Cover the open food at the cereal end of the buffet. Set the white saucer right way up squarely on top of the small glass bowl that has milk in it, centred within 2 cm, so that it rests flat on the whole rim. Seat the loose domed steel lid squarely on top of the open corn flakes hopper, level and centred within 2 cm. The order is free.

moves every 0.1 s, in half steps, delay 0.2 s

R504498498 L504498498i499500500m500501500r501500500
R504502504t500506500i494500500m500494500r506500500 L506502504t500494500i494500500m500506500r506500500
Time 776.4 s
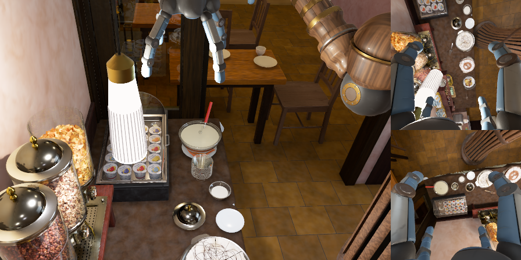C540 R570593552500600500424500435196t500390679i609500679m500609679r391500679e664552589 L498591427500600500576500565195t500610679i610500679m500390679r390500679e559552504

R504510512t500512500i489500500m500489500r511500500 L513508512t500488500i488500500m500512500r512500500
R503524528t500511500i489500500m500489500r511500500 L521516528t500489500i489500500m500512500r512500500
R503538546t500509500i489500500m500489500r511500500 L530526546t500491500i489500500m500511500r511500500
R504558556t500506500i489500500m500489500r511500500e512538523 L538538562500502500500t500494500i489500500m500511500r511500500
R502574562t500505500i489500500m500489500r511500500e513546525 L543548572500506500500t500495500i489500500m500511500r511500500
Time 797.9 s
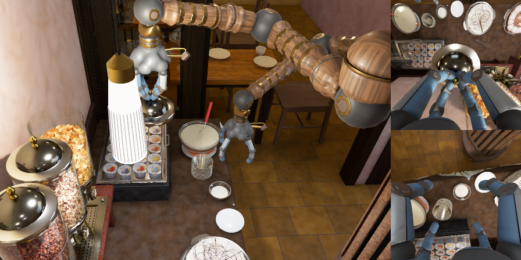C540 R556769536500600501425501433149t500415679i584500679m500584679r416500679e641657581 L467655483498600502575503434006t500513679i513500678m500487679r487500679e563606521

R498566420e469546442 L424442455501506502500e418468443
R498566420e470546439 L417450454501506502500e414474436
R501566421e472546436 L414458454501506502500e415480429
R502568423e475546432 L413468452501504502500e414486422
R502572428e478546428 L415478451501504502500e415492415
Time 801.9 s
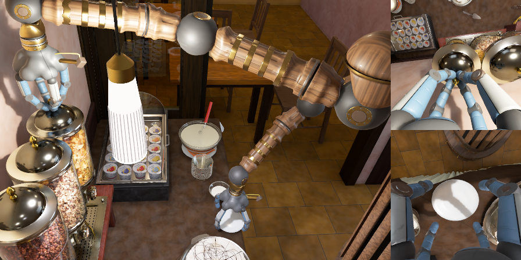C540 R554830491500600500426500433149t500415679i584500679m500584679r416500679e625691529 L402643447498600503566504425008t500513679i514500679m500486679r486500679e506592461

Lt500503499i503500499m500497499r496500499
Lt500510500i509500500m500491500r490500500
Lt500513500i512500501m500489500r488500500
hold
Lt500504500
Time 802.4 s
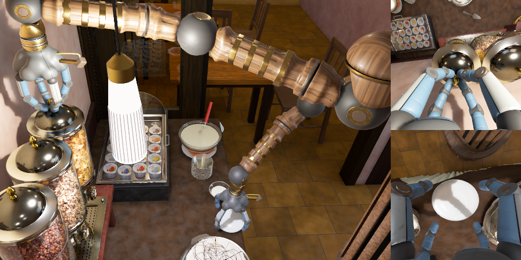C540 R554830491500600500426500433149t500415679i584500679m500584679r416500679e625691529 L402643447498600503566504425021t500521678i520500678m500480679r480500678e506592461

hold
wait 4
L506496499
L506494499
L508492498
L508492498
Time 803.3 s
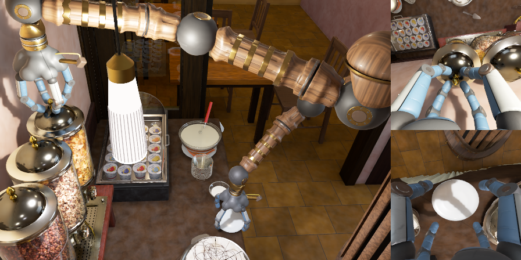C540 R554830491500600500426500433149t500415679i584500679m500584679r416500679e625691529 L402643447498600503566504425035t500528679i528500679m500473679r472500678e506592461

hold
hold
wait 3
L504496500
hold
hold
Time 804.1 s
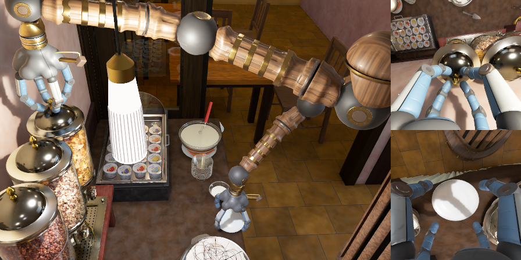C540 R554830491500600500426500433149t500415679i584500679m500584679r416500679e625691529 L402642447498600503566504425035t500528679i528500679m500473679r472500678e506592461

hold
R504504500 L507488501
R503512501 L507476501
R503518501 L506458499
R504522500 L510446502t500503500i503500499m500496500r497500500
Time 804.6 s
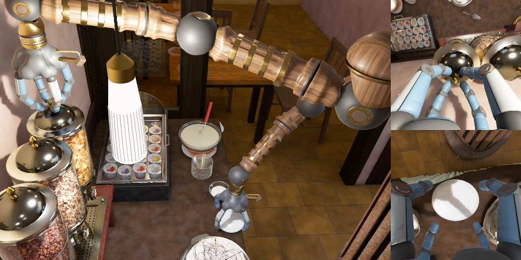C540 R554830491500600500426500433149t500415679i584500679m500584679r416500679e625692528 L402641448498600503566504425035t500528679i528500679m500473679r472500678e506591460

R504520500 L526450512t500509500i508500499m500491500r491500500e504474496
R504516500t500505500i498500500m500498500r502500500 L545464527t500514500i514500500m500486500r486500500e522480538
R504512503t500511500i493500500m500493500r508500500 L558478545t500517500i517500500m500483500r483500500e533494566
R505510502t500513500i489500500m500489500r511500500 L567492554t500517500i519500500m500481500r482500500e539504579
R508508503i501500500m499488500r512500500 L570498554t500517500i519500500m500481500r481500500e543506577
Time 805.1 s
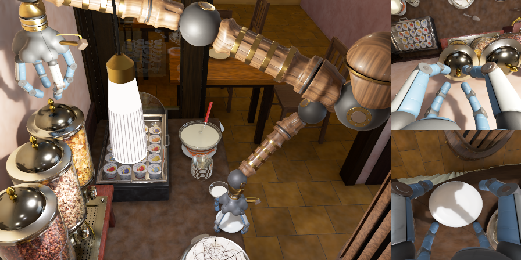C540 R554836491500600500426500433148t500416679i584500679m500584679r416500679e625694521 L406630450497600503566504425051t500536679i534500678m500465678r465500678e509585464

Rm499488500r512501500 L566500552t500515500i517500500m500483500r483500500e543506568
Rt500502500m499489500r512500500 L564502548e545506563
Rt500493500i495501500m499497501r502500501 L564502548i506500500e547506559
Rt500496500i491501500m499495501r502500501 L565500550e550504555
Ri492502500m499494501r504501501 L568498551
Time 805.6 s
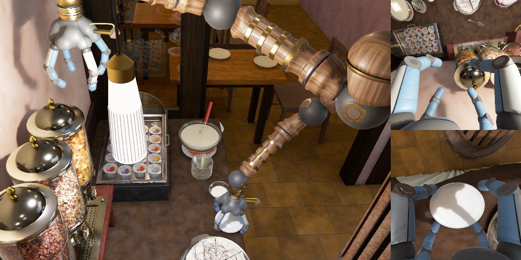C540 R554837492498600500426499432130t500428679i583499679m501578678r423500678e626695520 L423629465497600503566505425101t500561679i560500678m500440679r440500678e524584487

L564496548
L555498542
Rm500495500 L538498530
L524500517
L512500505
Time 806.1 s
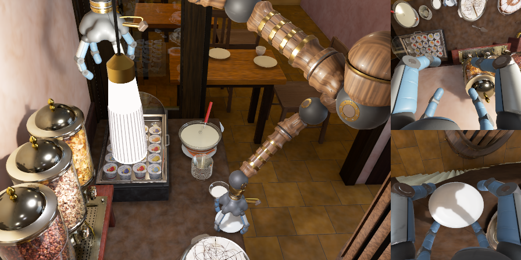C540 R554837491497600500426498433133t500424679i581498679m500577679r423500679e626695520 L440629478497600503566504425104t500562679i562500678m500438678r438500678e540585503

hold
R509500500
R509492500
R507484501
R503474501t500505500i492501500m500493500r506500500
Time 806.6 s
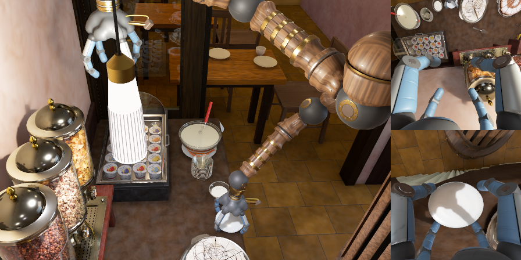C540 R554837491498600500426499432132t500424679i580498679m500575678r423500679e626695521 L442630480498600503566504425104t500562679i562500678m500438678r438500678e542586505

R502460499
R504450500e491476540
R504444500
R504446500
R504458498
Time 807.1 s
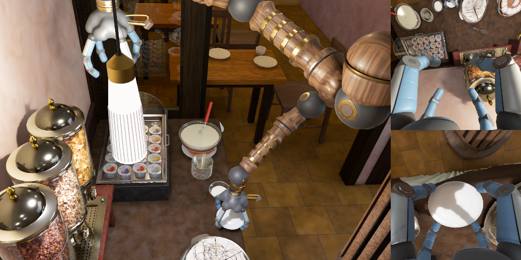C540 R554829491499600501426500433130t500424679i575500679m500573679r426500679e625691529 L442629480498600503566504425104t500562679i562500678m500438678r438500678e542586505

R502472499i495499500
R504486500
hold
hold
hold
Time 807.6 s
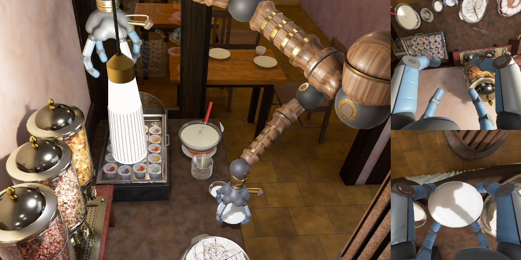C540 R555820491500600500426500433130t500424679i575499679m500573679r426500679e625687537 L442630481498600503566504425104t500562679i562500678m500438678r438500678e542586505

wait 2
R502500499
L504498500
hold
L504496500
hold
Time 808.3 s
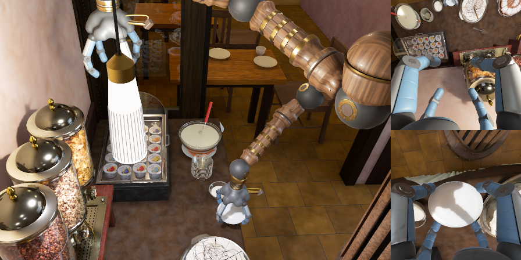C540 R554820491500600500426500433130t500424679i575499679m500573679r426500679e625688537 L442630481498600503566504425104t500562679i562500678m500438678r438500678e542586505

R503496501
R502496508500498500500
R499498516500494500500
R495498530500488500500
R490498543500482500500
R488496555500476500500e494488510
